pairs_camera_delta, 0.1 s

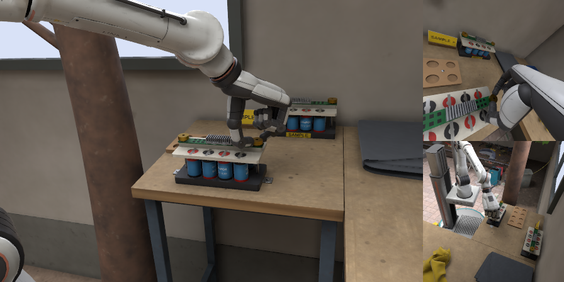R 105 8 842, 9 90 42, 88 -27 39, 9, tips 23 45 154, 26 86 157, 9 64 89, -14 61 79, -31 60 72. Base. Camera 438, -7 -92 -39

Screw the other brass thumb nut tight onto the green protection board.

position x=-1 y=+0 z=+0 rotation rx=-0.1 ry=+0.3 rz=+0.1 grip=+2 thumb thumb_x=+1 thumb_y=-2 thumb_z=+0 index index_x=+0 index_y=+0 index_z=+0 middle middle_x=+0 middle_y=+0 middle_z=+0 ring ring_x=+0 ring_y=+0 ring_z=+0 little little_x=+1 little_y=+0 little_z=+0 | base forward=+0 left=+0 turn_left=+0.0
